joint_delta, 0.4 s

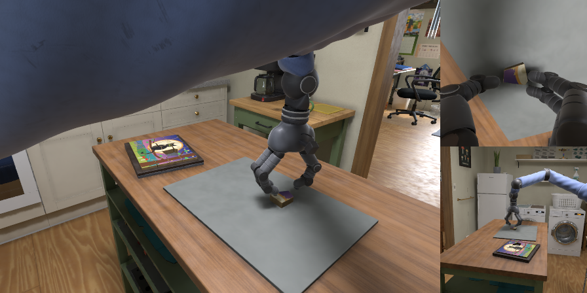R joints 118 39 -120 105 -74 19 -2, 756 -251 44, -2 1 -100, -90 42 3, 49, tips 0 -36 160, 15 35 162, -15 35 161. Torso joints 581. Base. Camera 259 -584 403, 60 70 -39, 76 -65 0

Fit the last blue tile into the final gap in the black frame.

R496501500501503496503501t500500500i500501500m500500501 B500500500
